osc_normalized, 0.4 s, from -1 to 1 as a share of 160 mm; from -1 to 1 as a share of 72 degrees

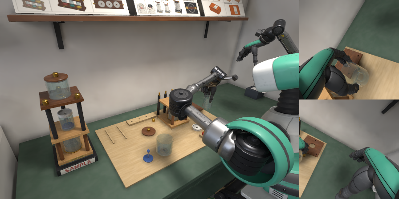R 438 -340 414, 0 0 -100, 98 -18 0, 96, tips 15 -12 123, 21 106 124, 4 106 125, -13 107 122, -28 104 102. L 516 -166 188, 0 -1 -100, -83 56 -1, 54, tips 15 -11 124, 24 -79 125, 6 -79 125, -9 -40 58, -21 -41 53. Base. Camera -79 665 660, 74 -48 -46, -54 -84 2

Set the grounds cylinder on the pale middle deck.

[0.000, 0.000, 0.000, 0.000, 0.000, 0.000, -1.00, 0.000, 0.000, 0.000, 0.000, 0.000, 0.000, 0.000, 0.000, 0.000, 0.000, 0.000, 0.000, 0.000, 0.000, 0.000, 0.275, 0.347, 0.332, 0.003, -0.001, 0.067, 0.20, 0.001, -0.038, -0.007, -0.003, 0.012, -0.001, 0.000, 0.013, -0.006, -0.006, -0.005, -0.002, -0.002, -0.007, -0.006, 0.000, 0.000, 0.000]
